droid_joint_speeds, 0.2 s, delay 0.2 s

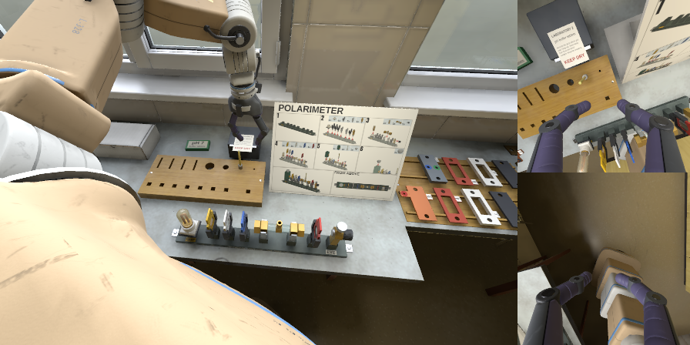R joints 117 55 -120 136 -75 5 -32, 277 -329 212, -1 0 -100, -95 -32 1, 35, tips 0 -26 146, 0 25 147. L joints 113 47 -128 87 -66 18 -124, 428 401 205, 2 -5 -100, 30 -95 6, 39, tips 0 28 146, 0 -27 146. Torso joints 587. Base. Head 41 50. Camera 74 51 651, 48 42 -77, 66 -75 0

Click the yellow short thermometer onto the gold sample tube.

[0.03, 0.00, 0.01, 0.01, -0.02, 0.03, 0.01, 0.72, 0.000, 0.000, 0.000, 0.000, 0.000, 0.000, -0.71, -0.08, 0.19, -0.58, 0.26, -0.15, 0.06, 0.69, 0.000, 0.000, 0.000, 0.000, 0.000, 0.000, -0.009, 0.000, 0.000, 0.00, 0.00, 0.00]
